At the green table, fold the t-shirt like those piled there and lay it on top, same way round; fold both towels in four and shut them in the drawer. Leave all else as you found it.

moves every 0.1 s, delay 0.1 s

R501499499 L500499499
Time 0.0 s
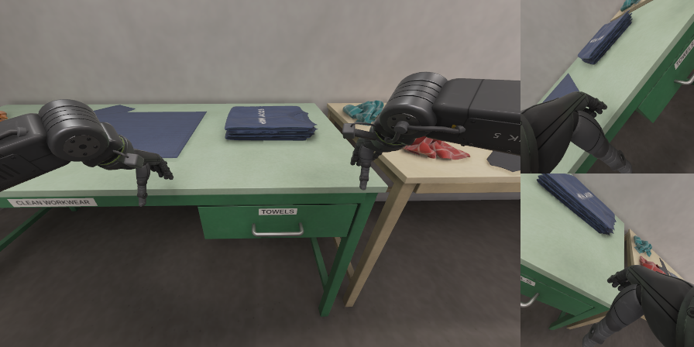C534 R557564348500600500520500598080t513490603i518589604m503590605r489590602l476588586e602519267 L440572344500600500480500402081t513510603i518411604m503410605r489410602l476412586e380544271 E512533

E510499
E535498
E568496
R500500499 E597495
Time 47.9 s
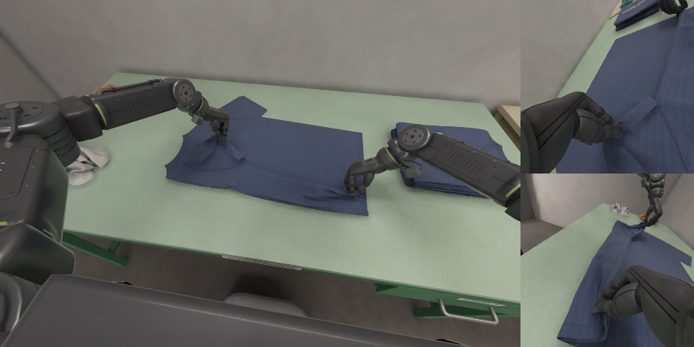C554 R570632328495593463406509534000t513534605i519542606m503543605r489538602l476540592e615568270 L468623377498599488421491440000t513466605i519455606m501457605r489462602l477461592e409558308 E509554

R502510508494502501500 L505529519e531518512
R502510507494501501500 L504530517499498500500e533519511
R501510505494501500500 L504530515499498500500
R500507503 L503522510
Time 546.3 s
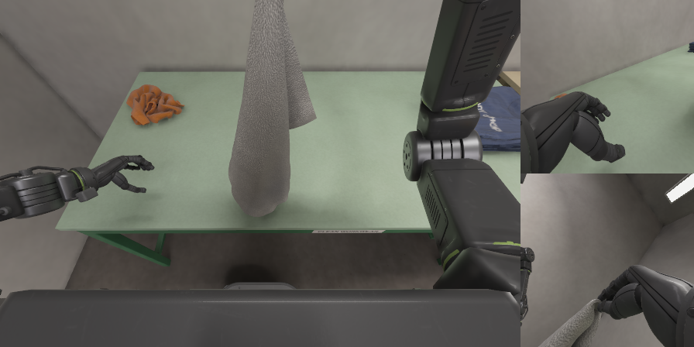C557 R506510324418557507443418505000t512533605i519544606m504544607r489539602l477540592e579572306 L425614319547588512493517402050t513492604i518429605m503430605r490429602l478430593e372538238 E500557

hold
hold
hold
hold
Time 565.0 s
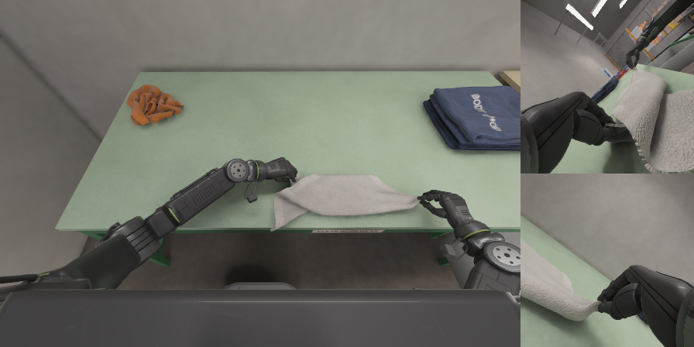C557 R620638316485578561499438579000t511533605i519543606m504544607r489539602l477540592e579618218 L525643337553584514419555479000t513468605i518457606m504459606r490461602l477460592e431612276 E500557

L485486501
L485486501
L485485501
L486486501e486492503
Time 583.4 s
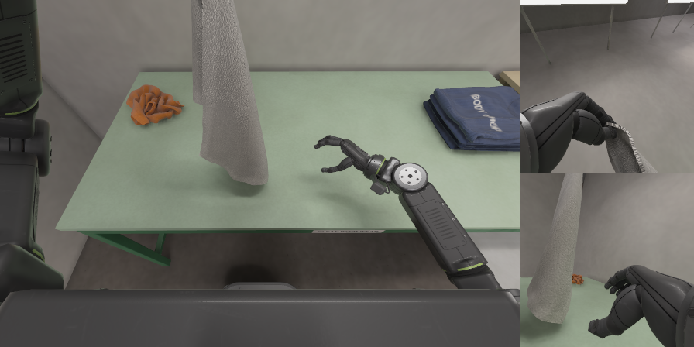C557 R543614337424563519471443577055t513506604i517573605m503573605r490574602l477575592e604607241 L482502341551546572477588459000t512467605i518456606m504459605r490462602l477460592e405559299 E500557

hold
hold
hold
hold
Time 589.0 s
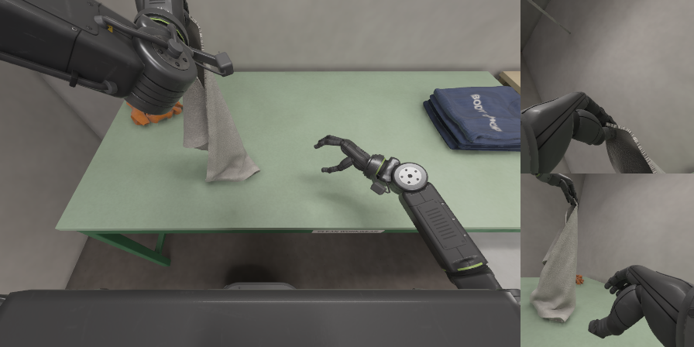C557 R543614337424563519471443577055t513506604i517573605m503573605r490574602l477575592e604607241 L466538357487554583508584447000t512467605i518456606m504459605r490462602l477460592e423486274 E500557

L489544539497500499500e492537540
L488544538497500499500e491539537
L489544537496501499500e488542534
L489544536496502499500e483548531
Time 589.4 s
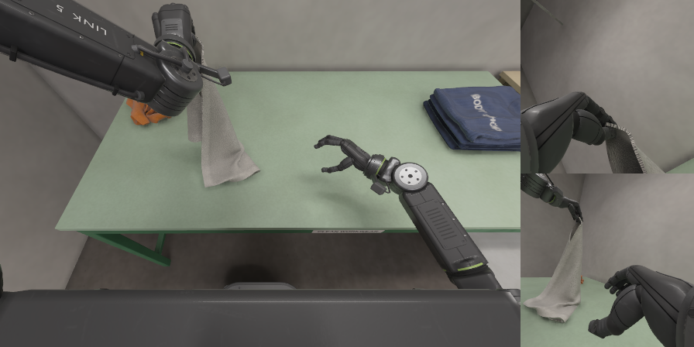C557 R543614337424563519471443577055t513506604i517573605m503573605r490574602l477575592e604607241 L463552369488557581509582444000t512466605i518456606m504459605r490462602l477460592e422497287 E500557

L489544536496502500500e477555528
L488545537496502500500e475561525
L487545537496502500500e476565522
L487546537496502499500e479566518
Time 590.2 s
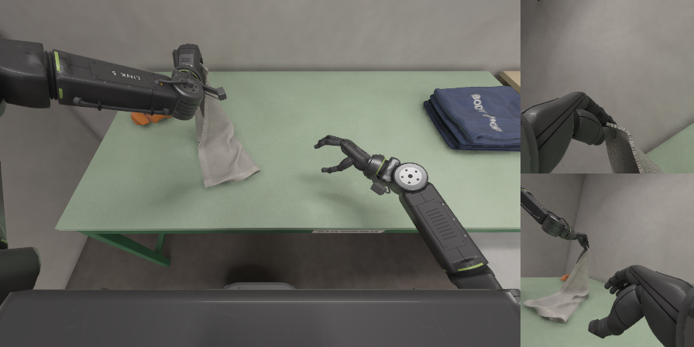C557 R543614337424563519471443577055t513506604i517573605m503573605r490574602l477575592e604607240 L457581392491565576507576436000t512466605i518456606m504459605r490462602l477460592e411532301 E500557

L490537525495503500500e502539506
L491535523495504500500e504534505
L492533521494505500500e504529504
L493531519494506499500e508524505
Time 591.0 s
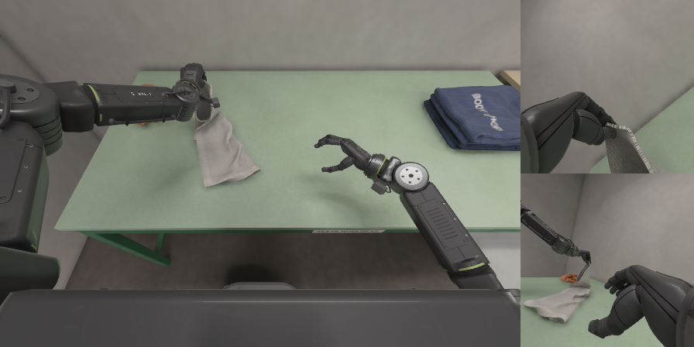C557 R543613337424563519471443577055t513506604i517573605m503573605r490574602l477575592e604606241 L452602406499573568502568427000t512466605i518456606m504459605r490462602l477460592e413550305 E500557

hold
hold
hold
hold
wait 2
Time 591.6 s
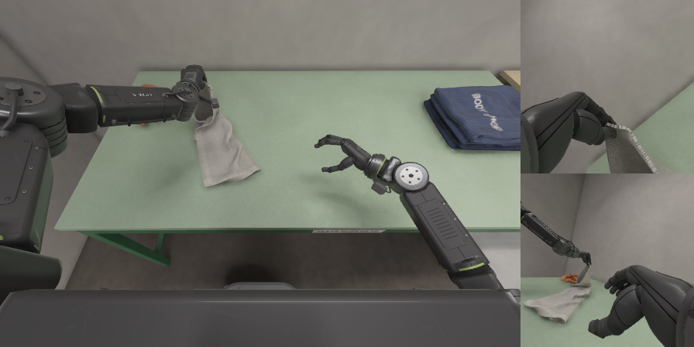C557 R543613337424563519471443577055t513506604i517573605m503573605r490574602l477575592e604606241 L452603407499574567501567426000t512466605i518456606m504459605r490462602l477460592e414552305 E500557

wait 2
R483503498498502496500t500503500i500498500m500498500r500498500l500499500
R467506496497503492500t500506500i500495500m500495500r500495500l500496500
R454509495496504489500r500495500l500497500
R449509494496504489500t500505500i500495500m500495500r500495500l499499499e488506516
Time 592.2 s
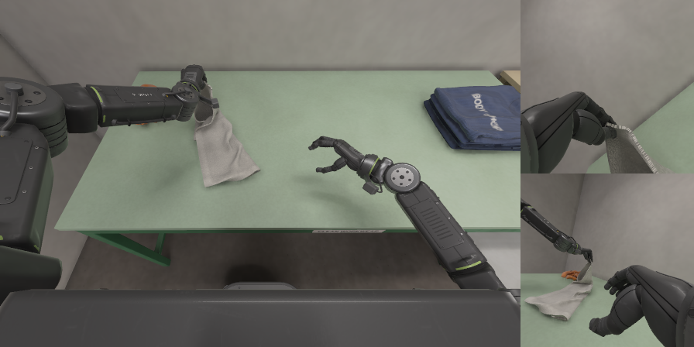C557 R537615336428567518470446579048t513509604i517570605m503570605r490571602l478570593e605605242 L452603407499574567501567426000t512466605i518456606m504459605r490462602l477460592e414552305 E500557

R448509494496504488500t500504500i500495500m500496500r500495500l499502498
R447509495496505488500t500509500i500495500m500498500l499499498
R448510497496506488500t500501500i500498500m500498500r500498500l500504498
R449511498495506488500t500510498i500494499m500496499l500499499
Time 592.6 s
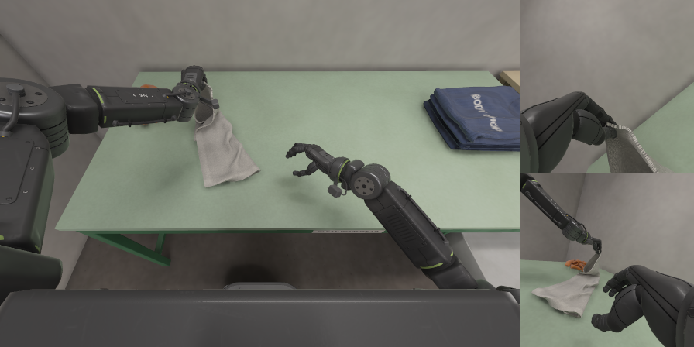C557 R521619334438576517467454582036t513516604i517565605m503566605r490565602l477568592e599610246 L452604407499574567501567426000t512466605i518456606m504459605r490462602l477460592e414552305 E500557

R450510498495506488500t500497500i500501500m500499500l500498500
R450511498495506487500i500501500
R450511498496505487500
R450512499496505487500
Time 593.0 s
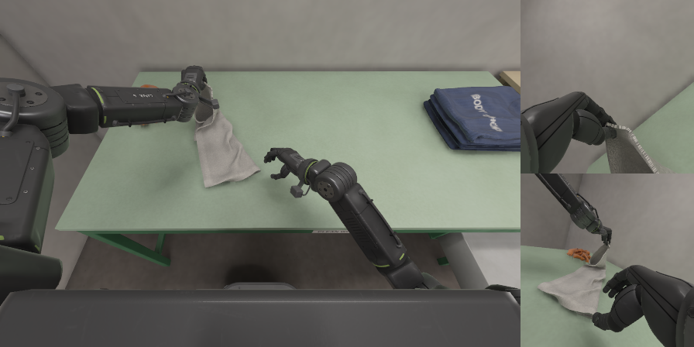C557 R506624334449585516466463587036t513515604i517564605m503564605r490565602l477567592e582619250 L452604407499574567501567426000t512466605i518456606m504459605r490462602l477460592e414552305 E500557

R449512499496505488500e450507521
R446513500495505487500e458501529
R443513500495504487500e465494540
R441514501495504487500e467488547
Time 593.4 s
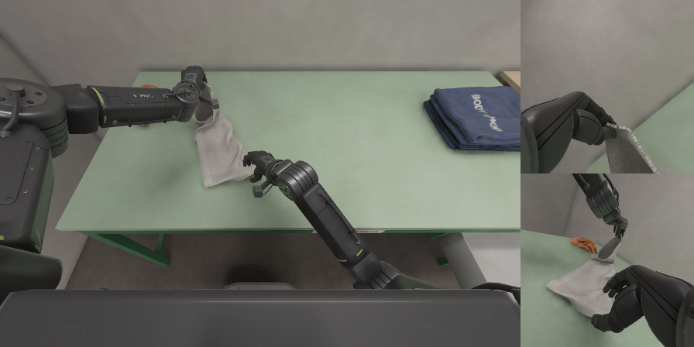C557 R490628334462591514467472590038t513514604i517564605m503564605r490565602l477567592e566622255 L452604407499574567501567426000t512466605i518456606m504459605r490462602l477460592e414552305 E500557

R441514502496504487500e463485546
R443515503496504487500e454484538
R447515503496504487500e450484531
R452515502496504487500e454480530
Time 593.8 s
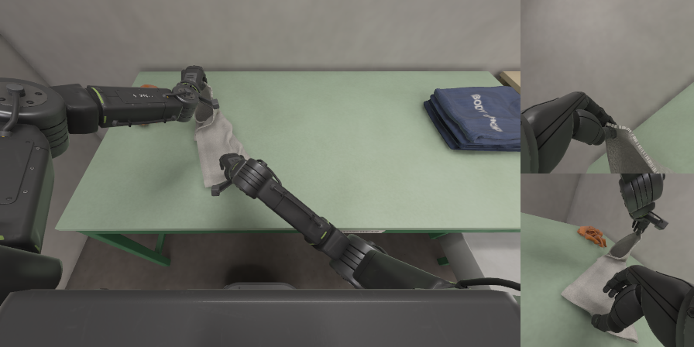C557 R472633334476597510467482593038t513514604i517564605m503564605r490565602l477567592e554619268 L452604407499574567501567426000t512466605i518456606m504459605r490462602l477460592e414552305 E500557

R462515502495504487500e462478530
R472516503496503488500e471477528
R484517502497502491500e482483521
R493517502e492489514
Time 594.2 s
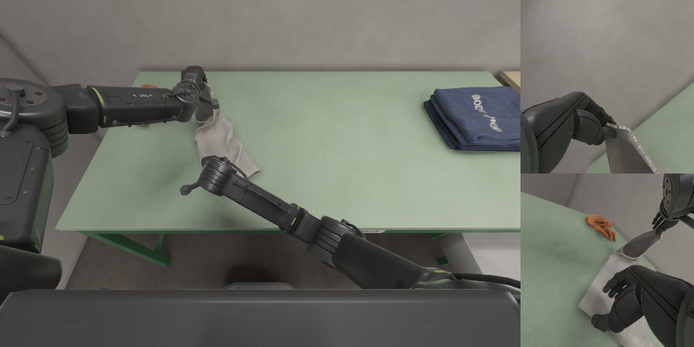C557 R460639335490599506469491595038t513514604i517564605m503564605r490565602l477567592e541612277 L452604407499574567501567426000t512466605i518456606m504459605r490462602l477460592e415552305 E500557

R498518501e499493509
R500518501e502495507
R500518501e503495508
R501518501e504494510
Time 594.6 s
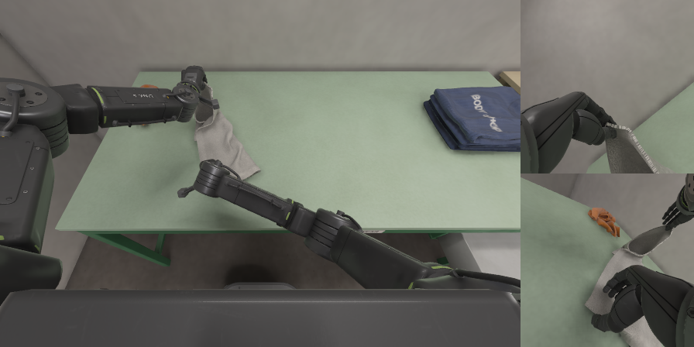C557 R459645336494600505469493595038t513514604i517564605m503564605r490565602l477567592e539610281 L452604407499574567501567426000t512466605i518456606m504459605r490462602l477460592e414552305 E500557

R501513501e503495508
Re502496505
hold
Rt500501500
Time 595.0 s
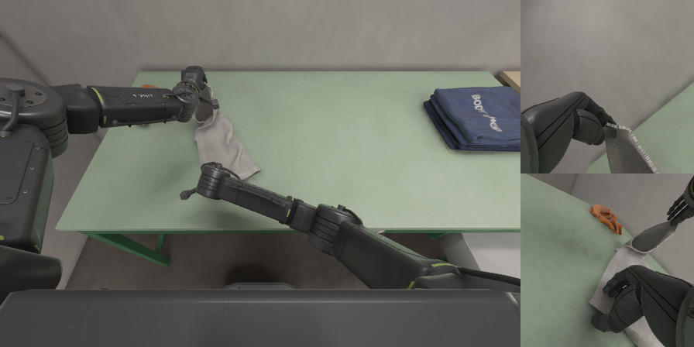C557 R459649336493600506469493595038t513513604i517564605m503564605r490565602l477567592e540608283 L452604407499574567501567426000t512466605i518456606m504459605r490462602l477460592e414552305 E500557

R501501499
hold
Rt500503500i500498500m500498500r500497500l500497500
R500501500t500505500i500495500m500496500r500495500l500495500
R500501502502500501500m500495500l500495500e501497505
R500501503t500505500i500495500m500496500r500495500l500495500e502495508
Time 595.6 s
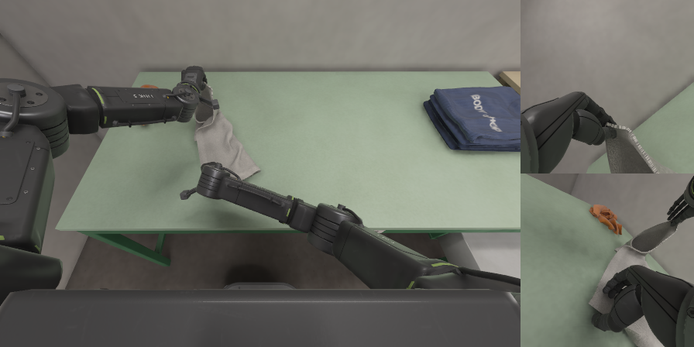C557 R459649337493600505469493595033t513516604i517562605m503562605r490562602l477563592e540608284 L452604407499574567501567426000t512466605i518456606m504459605r490462602l477460592e414552305 E500557

R500500504503500501500t500504500i500495500m500496500r500495500l500495500e503494509
R500500504503501501500t500504500i500495500m500496500r500495500l500495500e502494509
R500500504504500501500t500504500i500495500m500496500r500495500l500495500e502494508
R500500504505500502500t500505500i500495500m500496501r500495500l500495500e503495507
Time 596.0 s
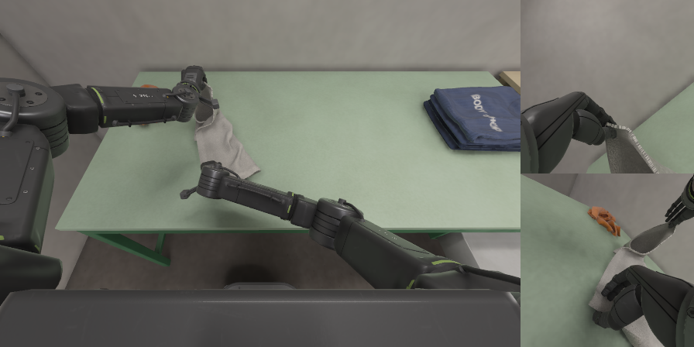C557 R458648338492599508470490595025t513519605i517556605m503556605r490556602l477557592e541606286 L452604407499574567501567426000t512466605i518456606m504459605r490462602l477460592e414552305 E500557

R500500503507500502500t500505500i500495500m500496501r500495500l500495500e504495505
R500500502508500503500t499505500i500495500m500496500r500495500l500495500
R500500502508500503500t499505500i500495500m500495500r500495500l500495500e505497504
R500501501508500503500t499506500i500494500m500495500r500495500l500495500
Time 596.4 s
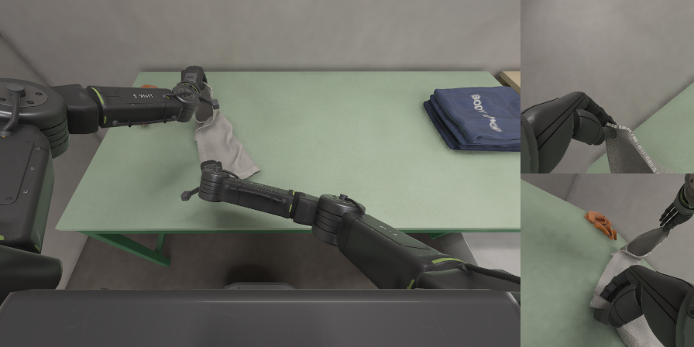C557 R458648340490598515470483594016t513522605i517550606m503551605r490550602l477551592e542605288 L452604407499574567501567426000t512466605i518456606m504459605r490462602l477460592e414552305 E500557

R501501501508500502500t500507500i500494500m500495500r500495500l500494500e505497505
R501501501509500502500t500508499i500493499m500494499r500495500l500494500
R501502501510500503500t500504499i500491498m500494499r500494500l501494500
R501501500511500503500i500492498m500494500r500494500l501495500
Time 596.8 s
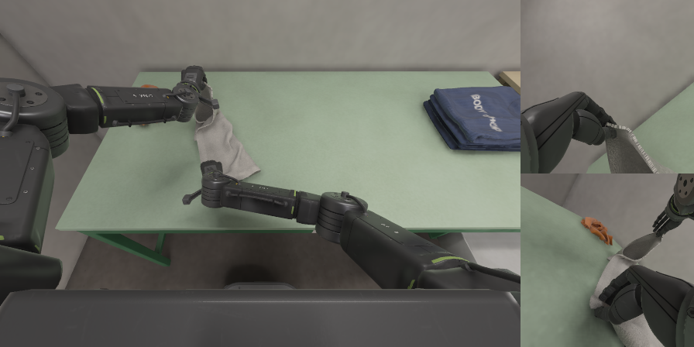C557 R457648340487596523471474592007t513526605i518545606m503546605r490545603l476544592e543604289 L452604407499574567501567426000t512466605i518456606m504459605r490462602l477460592e414552305 E500557

R501501499511500503500m500495500r500494499
R501501499508500503500m500494500
R501501499505500502500t500512497i499495498m500498498
Rt502527490i498488494m501494496
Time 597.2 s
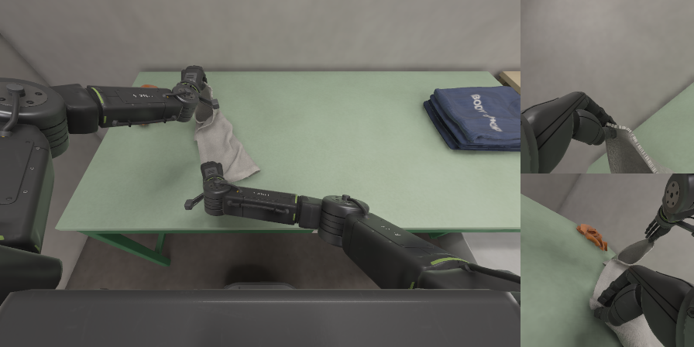C557 R457647341484593533472464589005t513524605i518541605m503541606r489539602l477540592e545605288 L452604407499574567501567426000t512466605i518456606m504459605r490462602l477460592e414552305 E500557

Rt504539480i498481490m501491494r500499500
Rt505540478i496479489m501489494
Rt504539478i495480489
Ri496479488m498489494
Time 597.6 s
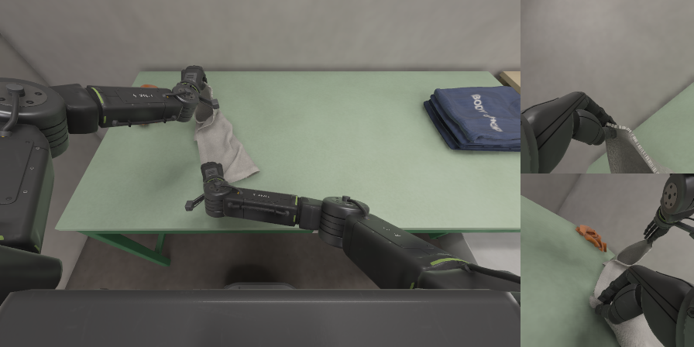C557 R457648341484593534472462588001t514528605i518541605m506541605r489539602l477540592e545606287 L452604407499574567501567426000t512466605i518456606m504459605r490462602l477460592e415552305 E500557

Rt504539477i497478487m499488493
hold
hold
hold
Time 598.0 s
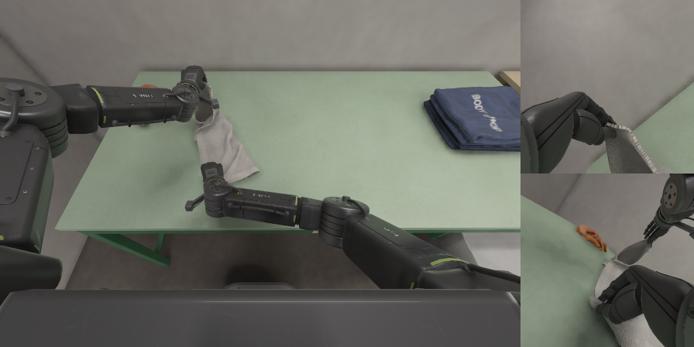C557 R457648341484593534472462588001t513529604i518542605m502541605r489539602l477540592e545606287 L452604407499574567501567426000t512466605i518456606m504459605r490462602l477460592e414552305 E500557

Rm502488494 Le497512498
Le493524495
Le490534491
Le491539489
L500499499e494541488
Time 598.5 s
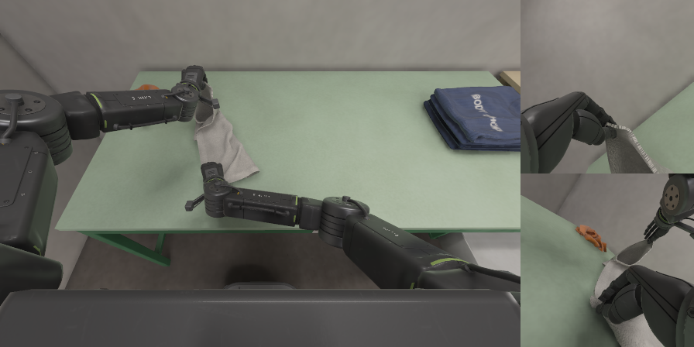C557 R457647341484593534472462588001t513529604i518542605m504542606r489539603l477540592e545606287 L452604407499574567501567426000t512466605i518456606m504459605r490462602l477460592e412557303 E500557

Le497544486
Le501544486
Le505544486
Le509543487
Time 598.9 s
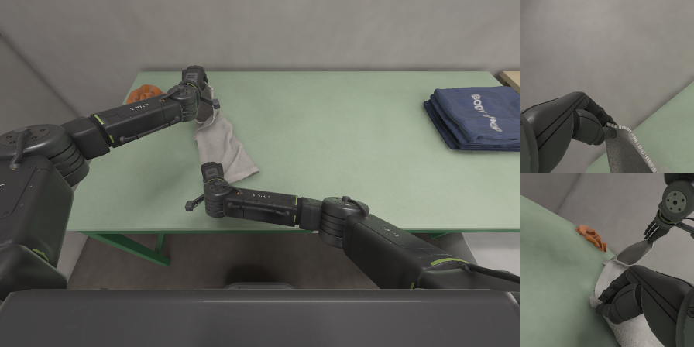C557 R457648341484593534472462588001t513529604i518542605m504542606r489539603l477540592e545606287 L453604407499575567501567426000t512466605i518456606m504459605r490462602l477460592e411570299 E500557

Le513542487
Le517541487
Le522540487
L499499499e526538488
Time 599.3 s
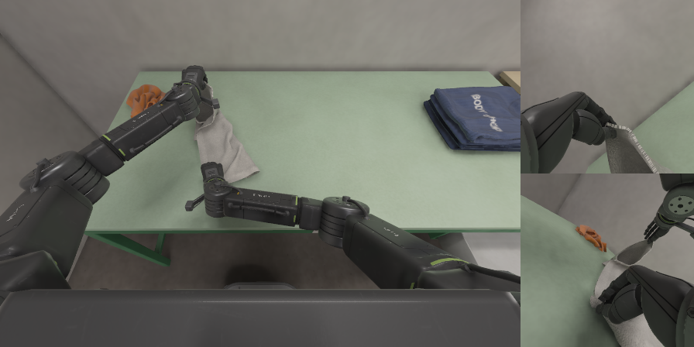C557 R457648341484593534472462588001t513529604i518542605m504542606r489539603l477540592e545606287 L453604407500574567501567426000t512466605i518456606m504459605r490462602l477460592e414583295 E500557

Le530536489
R502493498500499501500 L498496499500501500500e524526492
R503483496500497502500 L498492498500502500500
R506474494501496503500 L498487497499503499500
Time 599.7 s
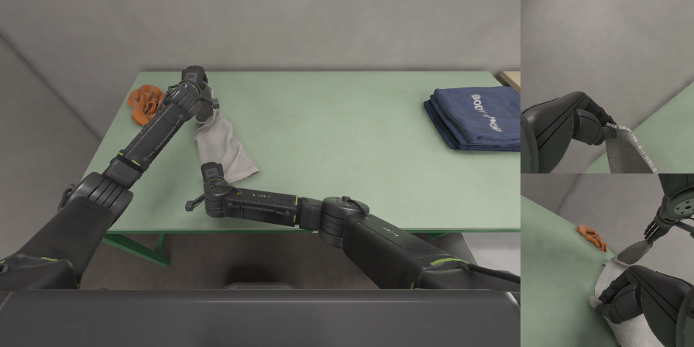C557 R457647341484593534472462588001t513529604i518542605m504542606r489539603l477540592e545606287 L453604407500575567501567425000t512466605i518456606m504459605r490462602l477460592e421594292 E500557

R509468493501495504500m500488493e522493509 L499484495499503499500
R512466494501495504500e525492510 L498483494499503498500
R515465495501494505500e527491510 L498483493499504498500
R517465496501494505500e528491509 L498483492499504498500
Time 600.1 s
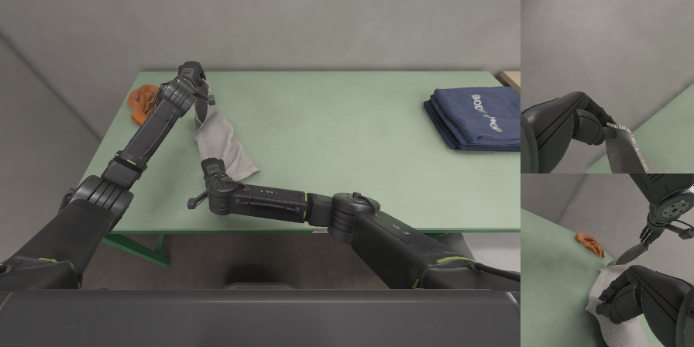C557 R460639339479592534469461587001t514529604i518542605m504542606r489539602l477540592e551605289 L452600406503575566499566425000t512466605i518456606m504459605r490462602l477460592e420594291 E500557

R519465497501494504500e529490508 L498482491498504499500
R521465498501494505500e531488508 L498481489498505498500
R524465499500494505500e535486508 L497481488497506497500
R529465500499493506500e540484506 L497481486496508496500
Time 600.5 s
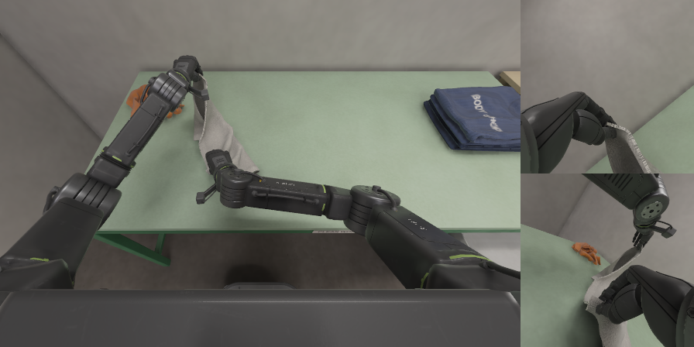C557 R465628338472590533466458584001t514529604i518542605m504542606r489538602l477540592e561601292 L451595403507576564497565424000t512466605i518456606m504459605r490462602l477460592e415591290 E500557

R535464501499492507500e546481504 L496480485495508496500
R541463502499492507500e551477501 L495479482495508496500
R546463503499492507500e555474498 L495478480495508496500
R549463503499492507500e557470495 L495478478495509496500
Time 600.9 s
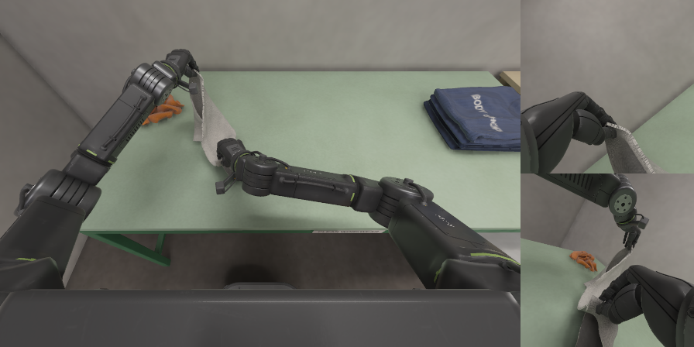C557 R474617339464588530462457582001t514529604i518542605m504541606r489538602l477540592e574596294 L450589399515579560494561421000t512466605i518456606m504459605r490462602l477460592e408586289 E500557

R552464504498493507500e558467491 L495478476495509496500
R554465504498493507500e558463487 L494479475495509496500
R554465505498492507500 L495480475495508496500
R553466505499492507500 L496482475495508496500
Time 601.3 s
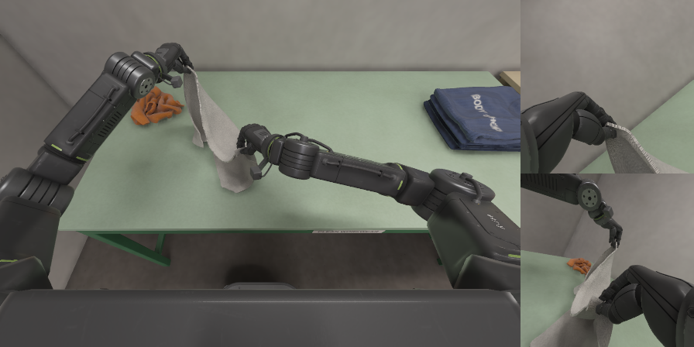C557 R490606340455586525459455579001t514529604i518542605m504541606r489538602l477540592e592586291 L448582392524581554489558419000t512466605i518456606m504459605r490462602l477460592e399580286 E500557

R552467505499492506500 L497483475495508496500
R550468505499494506500 L498483474495508496500
R547469506499495506500 L498485474495508496500
R545470506498497505500 L499486474495507496500
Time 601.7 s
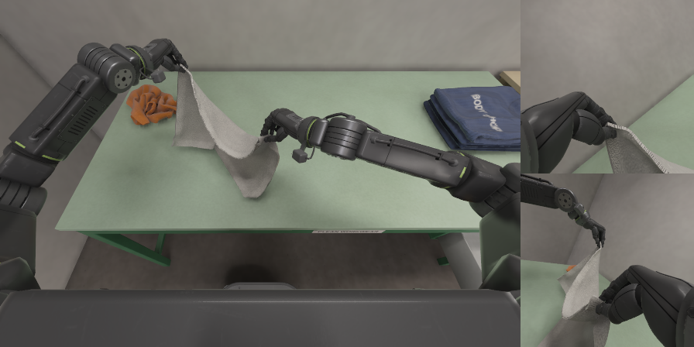C557 R505596342447583520455453576001t514529604i518542605m504541606r489538602l477540592e608573285 L447577384532582547485554417000t512466605i518456606m504459605r490462602l477460592e393576282 E500557

R544471506498497504500 L499487474496507496500
R544472506498498504500 L500488474496507496500
R544472507499498504500 L499488473496506497500
R543472508499498505500 L500488472495506497500
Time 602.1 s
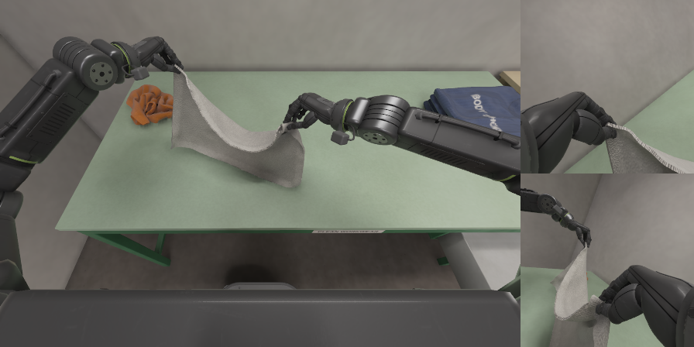C557 R519587344443581516455453576001t514529604i518542605m504541606r489538602l477540592e617561278 L447573376539583541481551416000t512466605i518457606m504459605r490462602l477460592e388572278 E500557

R543473509499498505500 L500489472495506497500
R543474509499498505500 L500490472495507497500
R542474509499498504500 L500491471496507497500
R542475509499498504500 L500491470496507496500
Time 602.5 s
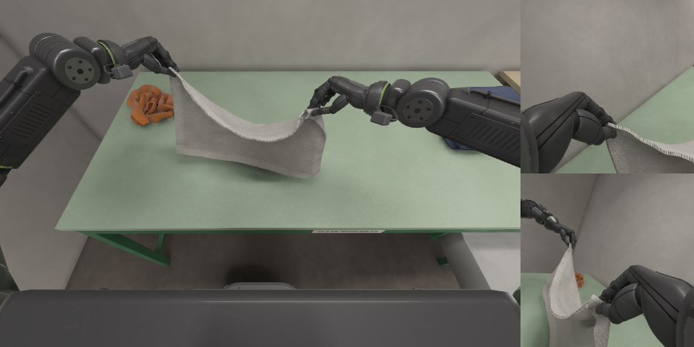C557 R533578347439578514456452575001t514529604i518542605m504541606r489538602l477540592e622553271 L447570368544583534477547415000t512466605i518457606m504459605r490462602l477460592e384570273 E500557

R541475509499497504500 L499492469496506496500
R541476509499497505500 L499492469495506496500
R540477510499497505500e503497494 L499493469495506497500
R533481508e502497497 L500495474496505498500e491489485
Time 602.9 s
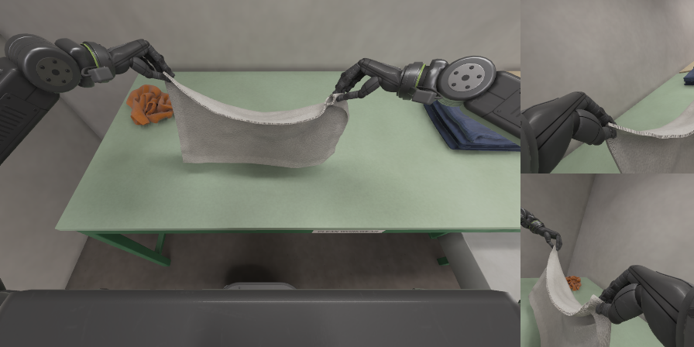C557 R546571351436576511456451575001t514529604i518542605m504541606r489538602l477540592e624554266 L447567359550582528473545415000t512466605i518457606m504459605r490462602l477460592e380567267 E500557

R521487504
L500498491499502499500
hold
hold
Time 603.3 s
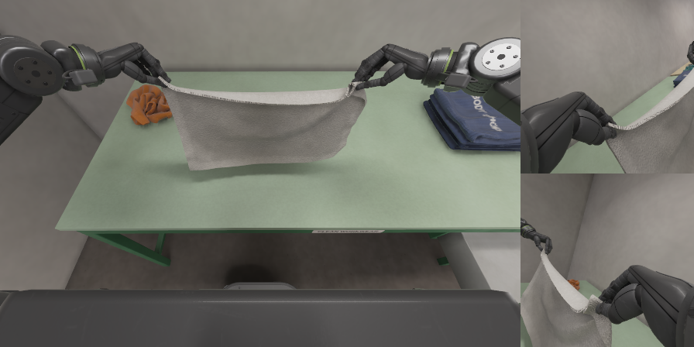C557 R554566353433574510456450575001t514529604i518542605m504541606r489538602l477540592e625553265 L447566352552582523470543414000t512466605i518457606m504459606r490462602l477460592e378564263 E500557

hold
hold
hold
hold
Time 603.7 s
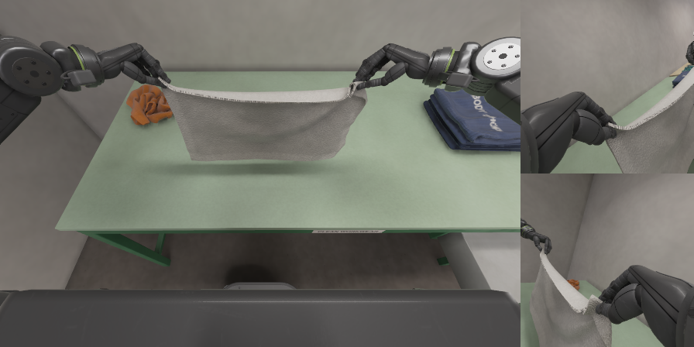C557 R554566353433574510456450575001t514529604i518542605m504541606r489538602l477540592e625553265 L447566352552582522470542415000t512466605i518457606m504459606r490462602l477460592e378564263 E500557

L499499499
hold
hold
hold
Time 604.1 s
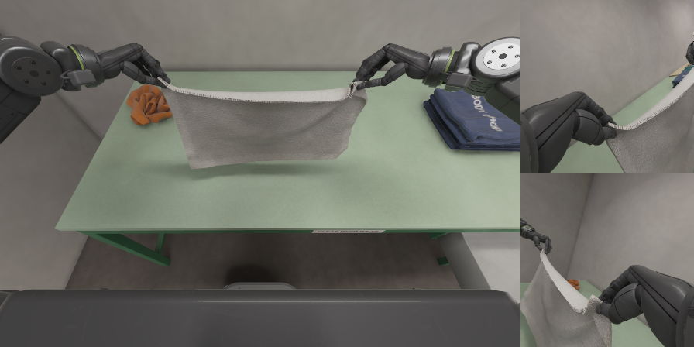C557 R554566353433574510456450575001t514529604i518542605m504541606r489538602l477540592e625553265 L447566352552582522470542415000t512466605i518457606m504459606r490462602l477460592e378564263 E500557

hold
hold
hold
hold
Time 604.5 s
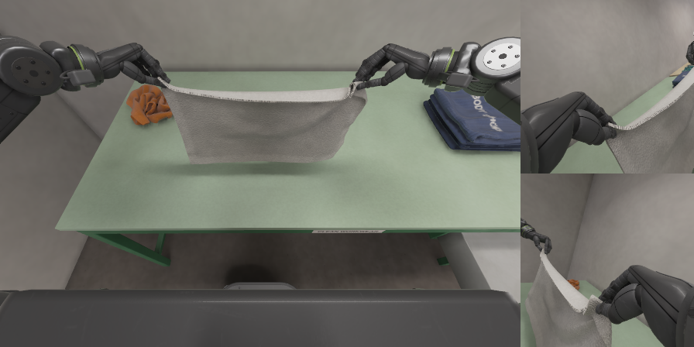C557 R554566353433574510456450575001t514529604i518542605m504541606r489538602l477540592e625553265 L447566352552582522470542415000t512466605i518457606m504459606r490462602l477460592e378564263 E500557

hold
hold
hold
hold
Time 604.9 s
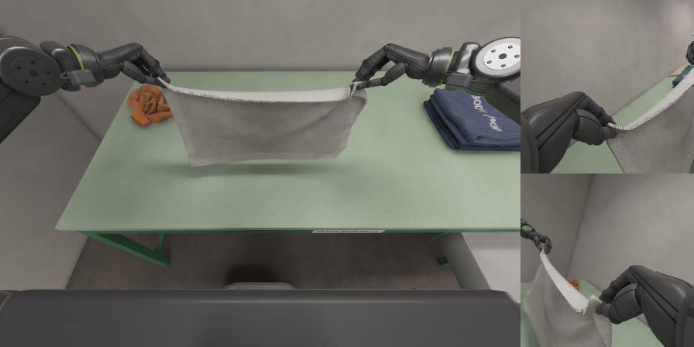C557 R554566353433574510456450575001t514529604i518542605m504541606r489538602l477540592e625553265 L447566352552582522470542415000t512466605i518457606m504459606r490462602l477460592e378564263 E500557

hold
hold
hold
hold
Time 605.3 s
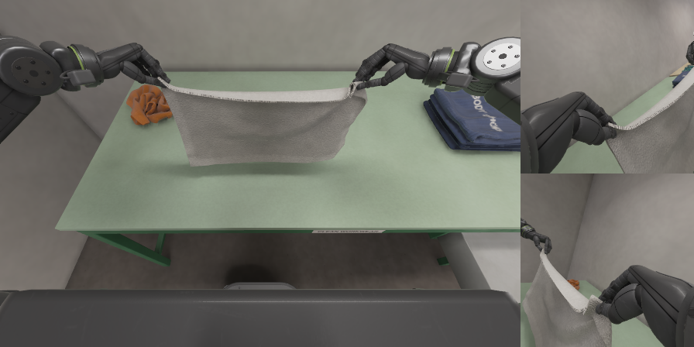C557 R554566353433574510456450575001t514529604i518542605m504541606r489538602l477540592e625553265 L447566352552582522470542415000t512466605i518457606m504459606r490462602l477460592e378564263 E500557

hold
hold
hold
hold
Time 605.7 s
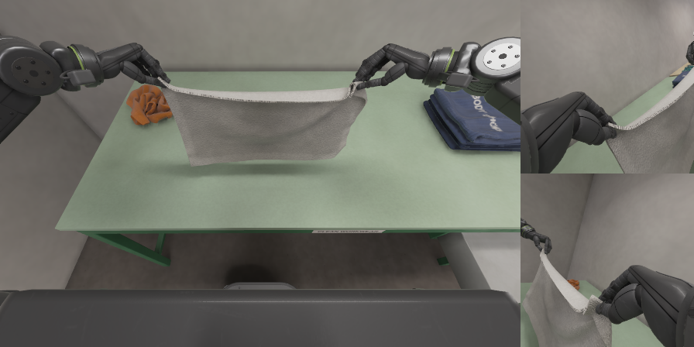C557 R554566353433574510456450575001t514529604i518542605m504541606r489538602l477540592e625553265 L447566352552582522470542415000t512466605i518457606m504459606r490462602l477460592e378564263 E500557

hold
hold
hold
hold
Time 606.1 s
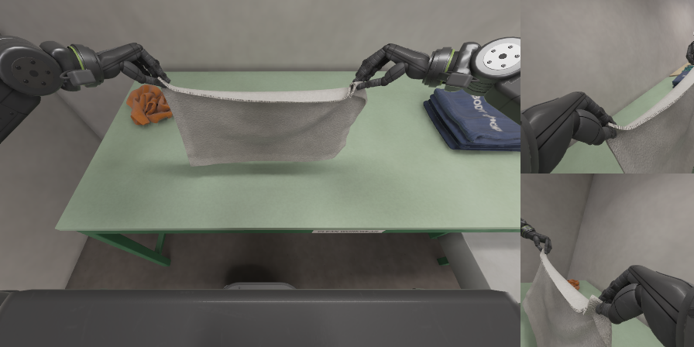C557 R554566353433574510456450575001t514529604i518542605m504541606r489538602l477540592e625553265 L447566352552582522470542415000t512466605i518457606m504459606r490462602l477460592e378564263 E500557

hold
hold
hold
hold
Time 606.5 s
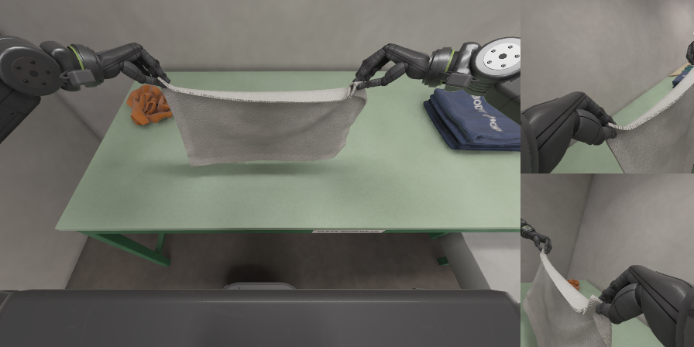C557 R554566353433574510456450575001t514529604i518542605m504541606r489538602l477540592e625553265 L447566352552582522470542415000t512466605i518457606m504459606r490462602l477460592e378564263 E500557

hold
hold
hold
hold
